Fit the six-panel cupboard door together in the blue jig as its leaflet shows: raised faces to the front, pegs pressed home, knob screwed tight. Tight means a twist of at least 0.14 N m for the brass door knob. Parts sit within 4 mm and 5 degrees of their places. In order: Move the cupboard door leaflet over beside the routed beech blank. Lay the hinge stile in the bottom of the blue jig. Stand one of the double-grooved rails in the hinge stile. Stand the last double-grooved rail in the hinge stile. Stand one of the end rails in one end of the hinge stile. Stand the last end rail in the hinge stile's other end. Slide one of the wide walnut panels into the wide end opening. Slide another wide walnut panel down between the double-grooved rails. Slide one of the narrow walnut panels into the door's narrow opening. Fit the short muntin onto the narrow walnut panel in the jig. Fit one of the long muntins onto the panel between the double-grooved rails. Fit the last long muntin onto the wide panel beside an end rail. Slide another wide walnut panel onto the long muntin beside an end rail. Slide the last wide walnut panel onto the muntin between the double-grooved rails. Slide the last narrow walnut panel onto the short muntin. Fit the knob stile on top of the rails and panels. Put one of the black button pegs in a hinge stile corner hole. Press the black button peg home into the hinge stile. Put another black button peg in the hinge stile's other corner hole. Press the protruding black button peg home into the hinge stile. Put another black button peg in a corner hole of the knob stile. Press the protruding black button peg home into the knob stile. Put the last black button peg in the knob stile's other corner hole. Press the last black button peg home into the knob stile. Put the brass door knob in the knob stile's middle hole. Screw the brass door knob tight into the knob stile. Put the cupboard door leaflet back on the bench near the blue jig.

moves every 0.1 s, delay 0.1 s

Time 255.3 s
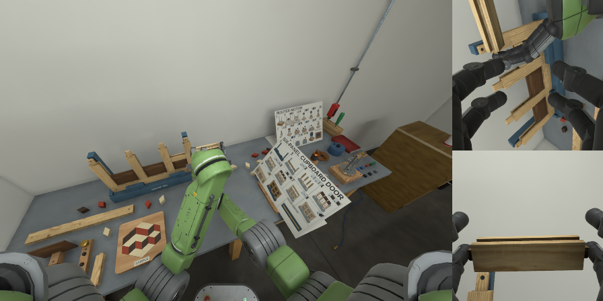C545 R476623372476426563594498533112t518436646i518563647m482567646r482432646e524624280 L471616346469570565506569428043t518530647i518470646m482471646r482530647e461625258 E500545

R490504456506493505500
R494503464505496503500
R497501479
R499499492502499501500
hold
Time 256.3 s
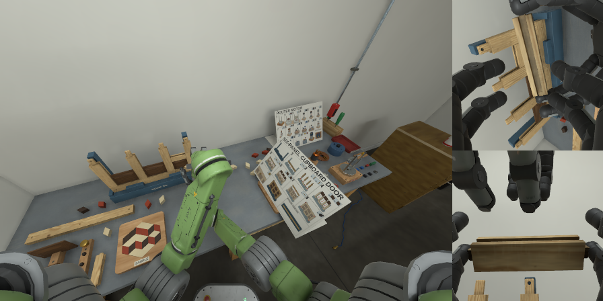C545 R470626352474419553590500544112t518436646i518563647m482567646r482432646e525630271 L471616346469570565505569428043t518530647i518470646m482471646r482530647e461625259 E500545

hold
hold
hold
L501510504501500501500
L501520510502500502500
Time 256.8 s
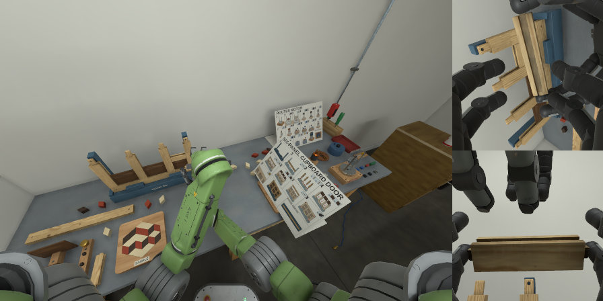C545 R470626352474419553590500544112t518436646i518563647m482567646r482432646e525630271 L471616347469569565505570428043t518530647i518470646m482471646r482530647e461625259 E500545

L499521512502500501500
L497517512
L495514512501500500500
L494512511
L497507506
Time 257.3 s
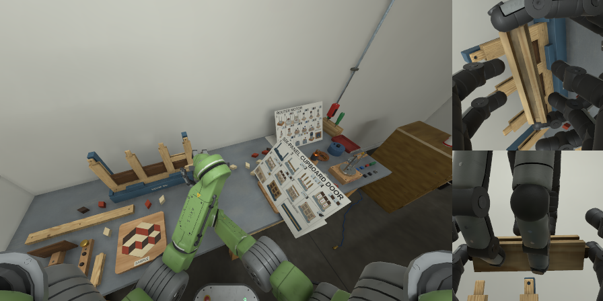C545 R470626352474419553590500544112t518436646i518563647m482567646r482432646e525630271 L469626354468568566505571430044t518530647i518470646m482471646r482530647e459630258 E500545

hold
hold
L500499499
Lt500497500i500503500m500502500r500497500
Lt500495500i500505500m500504500r500495500
Lt500495500r500495500
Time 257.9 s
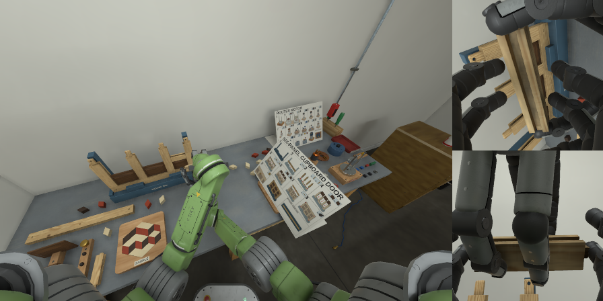C545 R470626352474419553590500544112t518436646i518563647m482567646r482432646e525630271 L469627355468567567505571430043t518529647i518471646m482471646r482530647e459630259 E500545

Lt500495500i500505500m500504500r500495500
Lt500495500i500505500m500504500r500495500
Lt500495500i500505500m500504500r500495500
Lt500495500i500505500m500504500r500500499
Lt500495500i500499500m500504501r500501500
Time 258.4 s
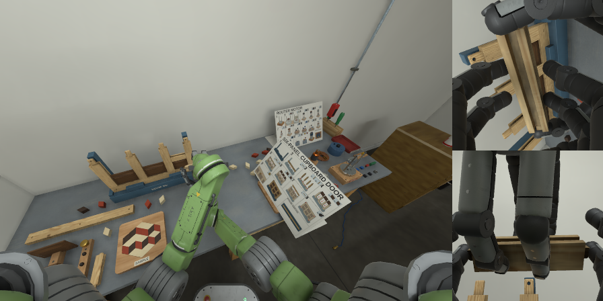C545 R470626352475419553590500544112t518436646i518563647m482567646r482432646e525630271 L469627355468567567505571430028t518521647i518477647m482477646r482524647e459630259 E500545

Lt500495500i500499500m500504501
Lt500495500m500504500
Lt500495500m500506500
Lt500499500m500506500
Lm500505500
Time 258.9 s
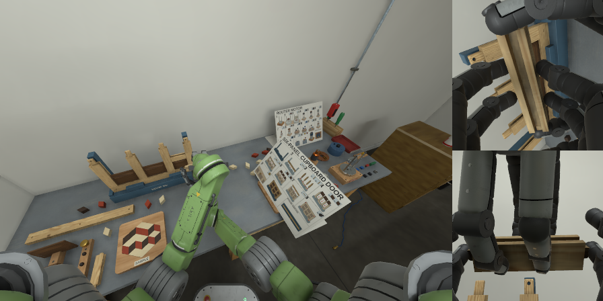C545 R470626352475419553590500544112t518436646i518563647m482567646r482432646e525630271 L469627355468567567505571430022t518514647i518477647m482482647r482525647e459630259 E500545

Lm500506500
Lm500506500
Lt500498499i500501499m500501499r500499499
Lt500488495i500516495m500514493r500484495
Lt500479490i500529488m500527484r500470488
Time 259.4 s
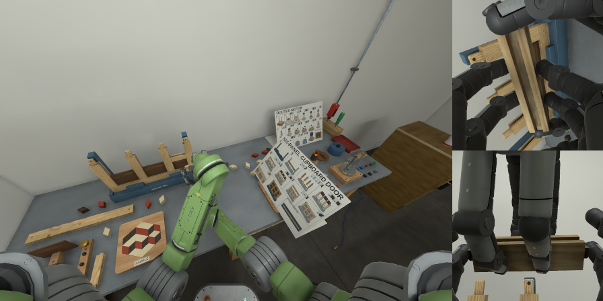C545 R470626352474419553590500544112t518436646i518563647m482567646r482432646e525630271 L469627355468567567505571430022t518515647i518477647m482488648r482525647e459630259 E500545

Lt500473485i500538481m500536476r500462481
Lm500536477
L501499498i500536481r500464482
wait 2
Rt500496500i500504500m500457503r500543503
Rt500491500i500510500m500463507r500537507
